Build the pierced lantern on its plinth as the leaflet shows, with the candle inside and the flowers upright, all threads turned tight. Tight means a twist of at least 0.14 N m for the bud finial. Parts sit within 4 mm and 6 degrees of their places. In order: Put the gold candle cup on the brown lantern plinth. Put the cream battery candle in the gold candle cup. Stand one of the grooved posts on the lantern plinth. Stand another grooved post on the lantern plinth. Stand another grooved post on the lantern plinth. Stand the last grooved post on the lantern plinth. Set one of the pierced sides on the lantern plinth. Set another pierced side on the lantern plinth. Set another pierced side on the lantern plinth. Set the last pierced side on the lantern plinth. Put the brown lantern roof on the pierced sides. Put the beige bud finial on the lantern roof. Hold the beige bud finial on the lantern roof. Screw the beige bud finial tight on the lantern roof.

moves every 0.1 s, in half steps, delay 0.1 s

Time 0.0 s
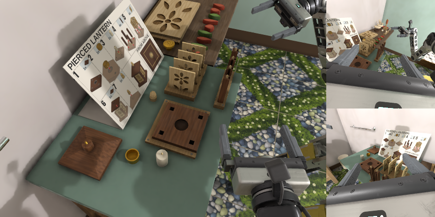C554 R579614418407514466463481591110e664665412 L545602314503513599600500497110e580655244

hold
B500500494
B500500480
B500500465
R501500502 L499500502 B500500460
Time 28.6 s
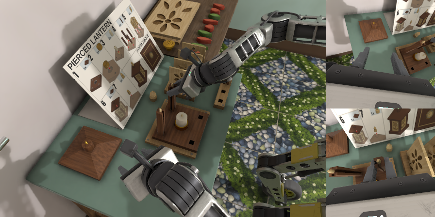C554 R505654383436573525536500593033e591619421 L481635311453570554575500566058e557636247

hold
R500498500
R501488498
R503472497
R507448496
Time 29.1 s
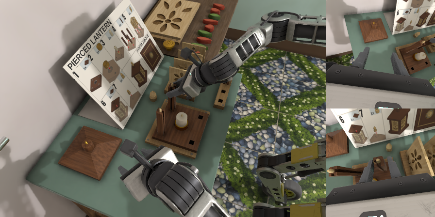C554 R506653383436573525536500593036e591619421 L481635311453570554575500566058e557636247

R513432500
R525434508
R538444520e516468530
R557466538
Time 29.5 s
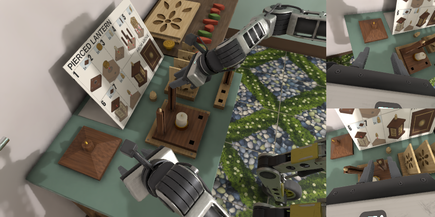C554 R509640383436573525536500593036e591613423 L481635311453570554575500566058e557636247

R575486554
R584498561
R587502564
R587502564
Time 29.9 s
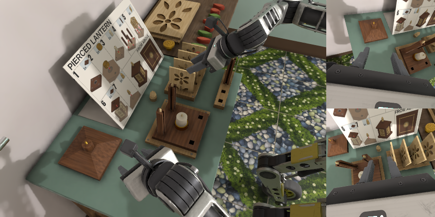C554 R524635394436573525536500593036e603611436 L481635311453570554575500566058e557636247

R587502564501500498500
R586502566
R586502566
R587502564
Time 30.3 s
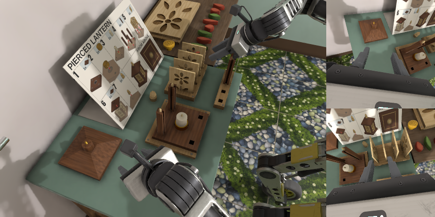C554 R543635409436573525536500593036e624611449 L481635311453570554575500566058e557636247

R585502564
R575508556
R563520548
R536540532
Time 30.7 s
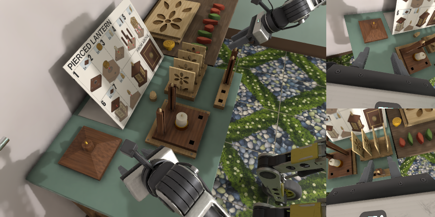C554 R561636423436573525536500593036e652606455 L481635311453570554575500566058e557636247

R513556519
R499566510
R494566505
R496552501
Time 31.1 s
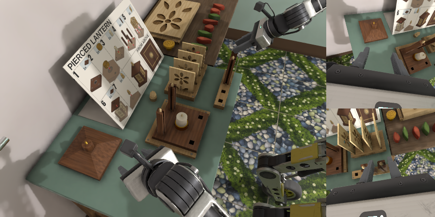C554 R566648428436573525536500593036e662605454 L481635311453570554575500566058e557636247

R500532500
R502514501
R500504500
hold
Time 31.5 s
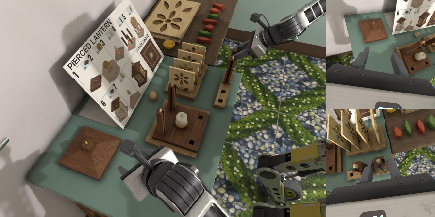C554 R566656428436573525536500593036e661607454 L481635311453570554575500566058e557636247

hold
R500500500500500500464
hold
hold
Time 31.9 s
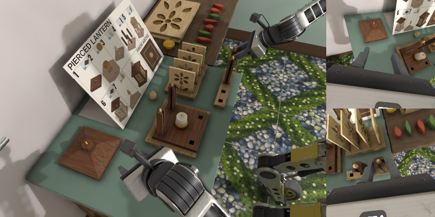C554 R566656428436573525536500593021e661607454 L481635311453570554575500566058e557636247

hold
R500498500
R500486500
R498472499
R491460501500496500500
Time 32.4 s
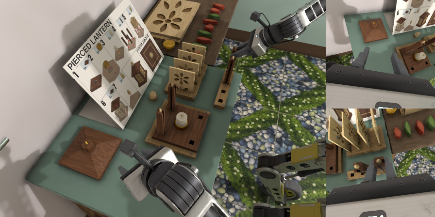C554 R566654428437573525536500593021e661607454 L481635311453570554575500566058e557636247

R480452502500492500500
R460460500500482500500
R441474495500470500500e467498505
R439486479500464500500e461502503
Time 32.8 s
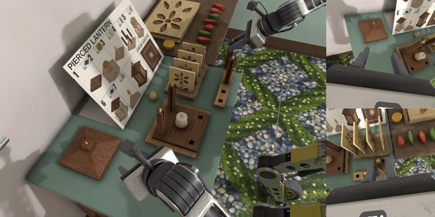C554 R559645428435573518526500597021e659606454 L481635311453570554575500566058e557636247

R447492461500462500500
R460498440500462500500 L500500500
R468498427499464502500
R472498420499464502500
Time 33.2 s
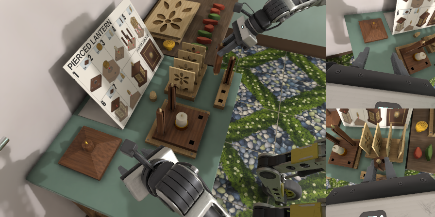C554 R548644418432574498497500600021e649608454 L480635311453570554575500566058e557636247

R472498420500462500500
R472498420500462500500
R472498420500462500500
R474498421500462500500
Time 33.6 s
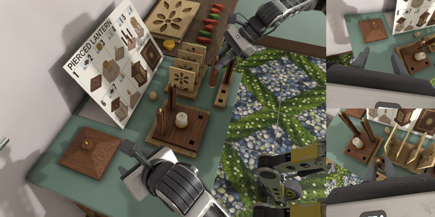C554 R542643400436574479469500595021e638611453 L480635311453570554575500566058e557636248

R474500421500464500500e442504484
R474500421500464500500
R476500422500462500500
R473500423500462500500
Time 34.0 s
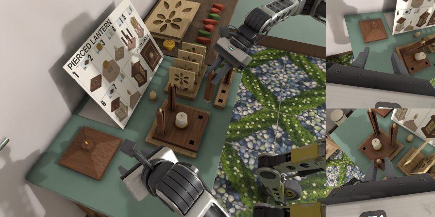C554 R537643382444574462443500582021e624612449 L481635311453570554575500566058e557636248

R472500422499464502500
R472500422499464502500
R473500423500462500500
R473500425500462500500
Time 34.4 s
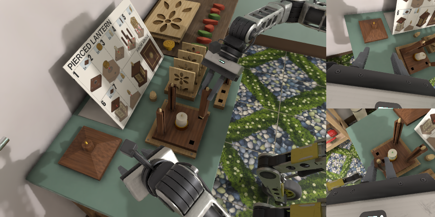C554 R531643364457573447422500562021e610615441 L480635311453570554575500566058e557636247

R470502426500464500500
R470508432500470500500
R473516444500476500500
R479524466499486502500
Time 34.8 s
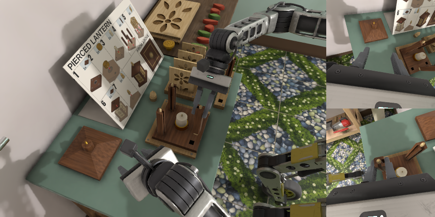C554 R525645349473574438409500540021e596616429 L480635311453570554575500566058e557636247

R484526485
R490518497500500500500
hold
R500500500
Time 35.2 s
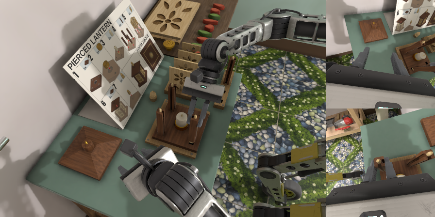C554 R522649345475573437407500536021e592619423 L480635311453570554575500566058e557636248

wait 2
R500502500
R500504500498500501500
R502512501
R502516501
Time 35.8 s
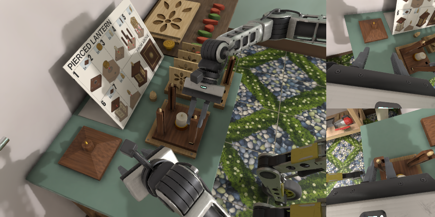C554 R522650345475573436407500536021e593619423 L480635311453570554575500566058e557636247

R500518500
R500520500
R500514500
R500508500
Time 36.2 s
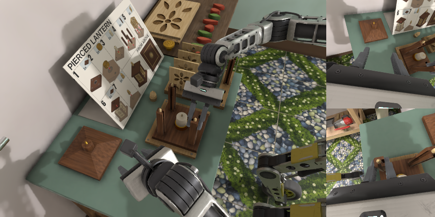C554 R522654345475573436407500536022e593621423 L480635311453570554575500566058e557636247

hold
hold
R500504500500500500514
hold
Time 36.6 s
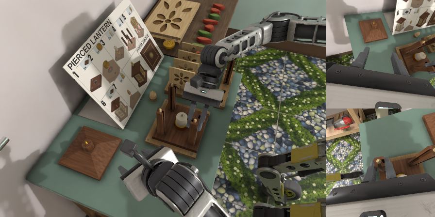C554 R522654345475573436407500537024e594622423 L481635311453570554575500566058e557636247

hold
hold
R500496500
R499488502
R501474502
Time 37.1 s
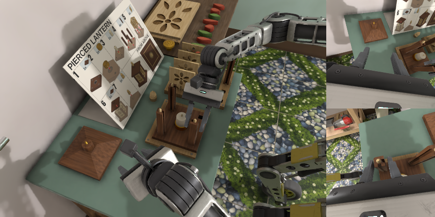C554 R522655345475573436407500537035e594622423 L480635311453570554575500566058e557636247

R502454507
R505436512
R513434521
R519442533
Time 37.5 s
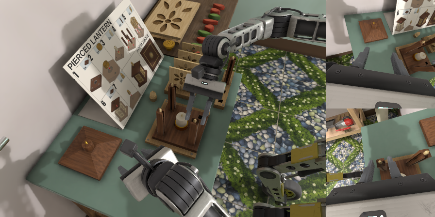C554 R522645347475573436407500537035e593617425 L480635311453570554575500566058e557636247

R532464554
R543482572501500498500
R550494582
R551498587
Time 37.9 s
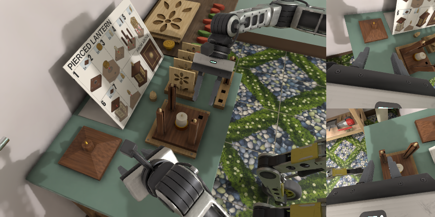C554 R529636358475573436407500537035e600614433 L480635311453570554575500566058e557636247

R553502587502498499500
R553500587e572490545
R553500587
R553500587
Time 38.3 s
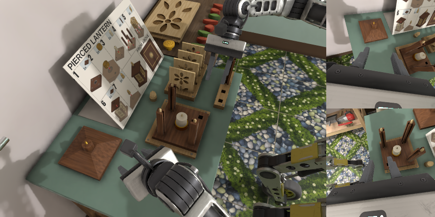C554 R540636378475574437407500537035e616613445 L480635311453570554575500566058e557636247

R553502587501500498500
R553500587
R553500587
R551502585
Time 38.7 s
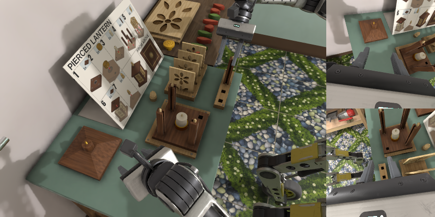C554 R552636398475574437407500537035e633611452 L480635311453570554575500566058e557636247

R543512572502500499500
R534524554
R518544529
R506560508
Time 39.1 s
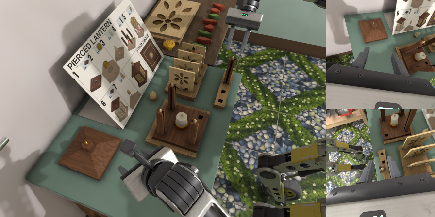C554 R561638414475575438407500537035e646610454 L481635311453570554575500566058e557636247

R499566498
R497562495
R497546497
R498528499
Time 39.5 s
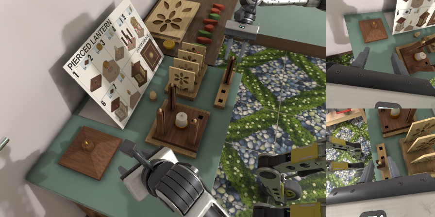C554 R562652414476575438407500536035e647613454 L480635311453570554575500566058e557636247

R501512498
R501504498
hold
hold
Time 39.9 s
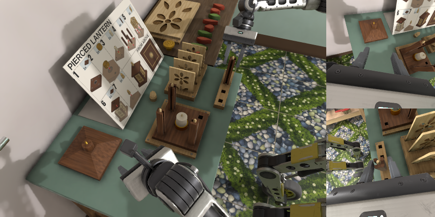C554 R562656414476575438407500537035e647614453 L480635311453570554575500566058e557636247

R500500500500500500464
hold
hold
hold
R500492500
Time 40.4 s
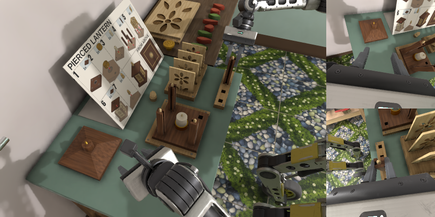C554 R562656414476575438407500537021e647614453 L480635311453570554575500566058e557636247

R500482500
R498466501500502500500
R493454502500504500500
R482456503500512500500
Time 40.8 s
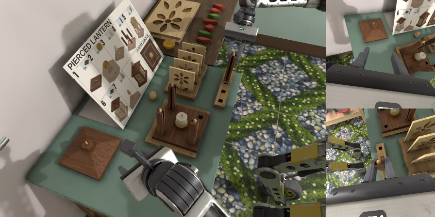C554 R561650414475575439407500538021e647613454 L480635311453570554575500566058e557636247

R468470503500524500500e491488501
R457482504500532500500e491488501
R453490502499536502500e494498500
R457494495499538502500e492498500
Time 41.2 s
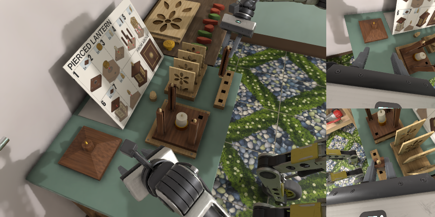C554 R554644415464575444416500555021e645610454 L480635311453570554575500566058e557636247

R462496486500538500500e494498500
R470496476500538500500
R475500465500538500500
R479500458500538500500
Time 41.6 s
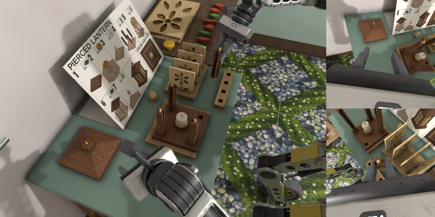C554 R546644411449575457436500577021e643610454 L480635311453570554575500566058e557636248

R480500456500538500500
R480500456498538499500
R481500459498538499500
R481500459500538500500
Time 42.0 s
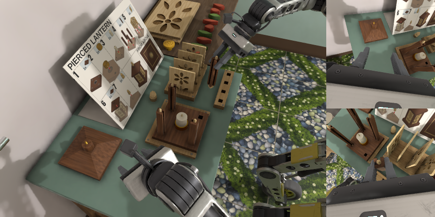C554 R542644401439575473460500592021e638611453 L480635311453570554575500566058e556636248

R481500459500538500500
R481500459500538500500
R481498459499538502500
R482498457499538502500
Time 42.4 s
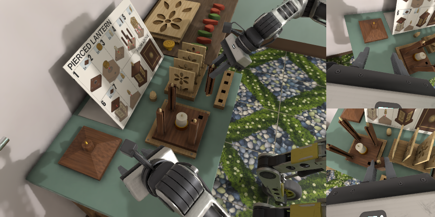C554 R538644392434575492488500599021e625614449 L480635311453570554575500566058e556636248

R484500457500538500500
R484500457500538500500
R484500457500538500500
R485504460500536500500
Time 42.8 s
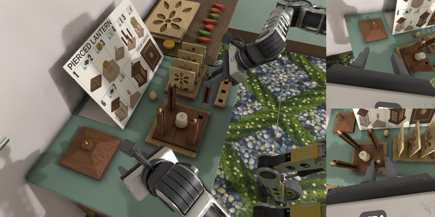C554 R534643382434574511517500599021e608618439 L480635311453570554575500566058e556636248

R486510462500530500500e442496445
R489520467500520500500e458486460
R492526477500510500500e478494477
R495524488e493504489
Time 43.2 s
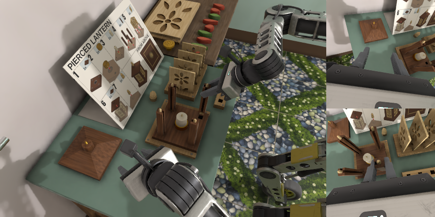C554 R531647374438574524536500593021e595617427 L480635311453570554575500566058e556636248

Re499502498
hold
hold
hold
R498502499
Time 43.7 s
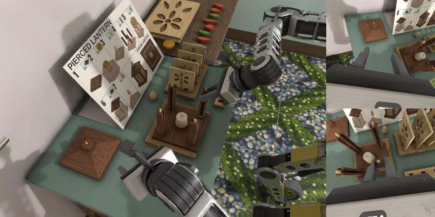C554 R531649373438574525537500593021e594617425 L480635311453570554575500566058e557636248

R498504499
R498510499499498498500
R500516500
R500520500500500500500
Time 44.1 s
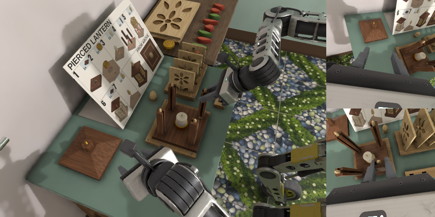C554 R531651373439575524536500593021e594618425 L480635311453570554575500566058e557636248

R500520500
R500514500
R500508500
hold
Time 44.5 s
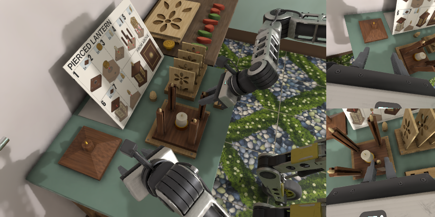C554 R531654373438575524536500593021e595620425 L480635311453570554575500566058e557636248

hold
R500502500500500500514
hold
hold
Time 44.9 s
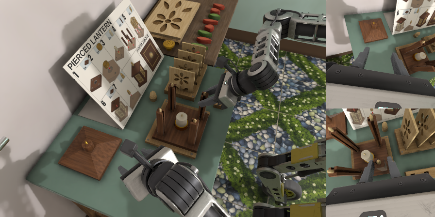C554 R531654373438575524536500593035e595620425 L480635311453570554575500566058e557636247

hold
R500498500
R502490501
R502476499
R506454495e491468501
R509438497500500500490e489446503
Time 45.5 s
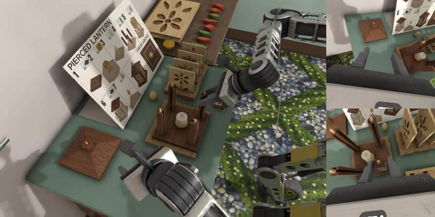C554 R531652373438575524536500593035e594619425 L480635311453570554575500566058e557636248

R506436508e495446509
R497448522
R482472547
R468494570
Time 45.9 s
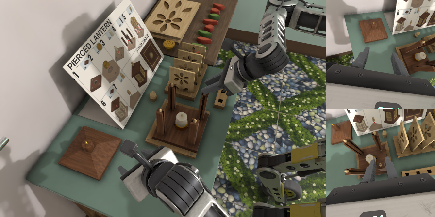C554 R532639375438575524536500593025e594609428 L480635311453570554575500566058e557636248

R462510584
R459516588
R459518588499500502500
R462522583
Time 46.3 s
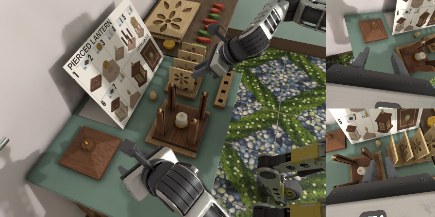C554 R523640392438575524536500593025e601609435 L480635311453570554575500566058e556636248

R468534563
R474546542
R485556523
R491558510
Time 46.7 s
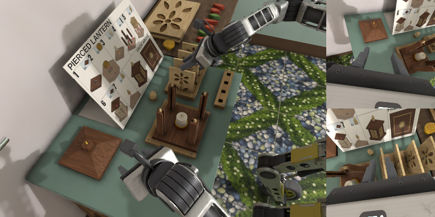C554 R516648406438575524536500593025e606612439 L480635311453570554575500566058e556636248

R496546501
R498528499
R500512500
hold
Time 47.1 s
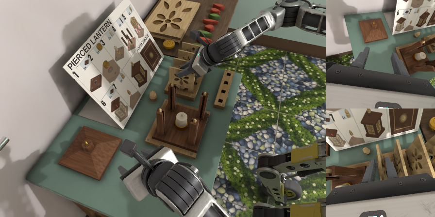C554 R515657408438575524536500593025e606617438 L480635311453570554575500566058e556636248

hold
hold
R500500500500500500475
hold
hold
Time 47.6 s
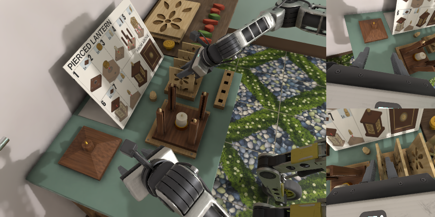C554 R515658408438575524536500593017e606617438 L480635311453570554575500566058e556636248

hold
R500494500
R500484500e498486501
R500466500
